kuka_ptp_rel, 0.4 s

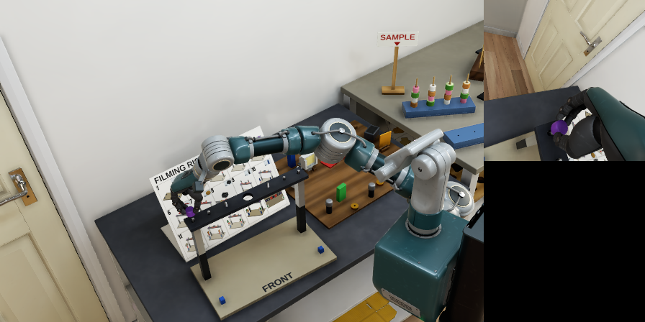R joints 118 -14 -93 48 94 -71 39, 594 270 1079, -1 1 -100, 90 44 0, 17, tips 15 31 124, 25 62 126, 6 63 125, -10 43 56, -22 42 51. Torso joints 557. Base. Camera -286 852 2085, 57 -52 -64, -73 -67 -11

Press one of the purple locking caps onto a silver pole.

PTP_REL {A1 -0.04, A2 0.38, A3 -0.03, A4 0.56, A5 -0.09, A6 0.07, A7 0.19}
GRIP(1.7)
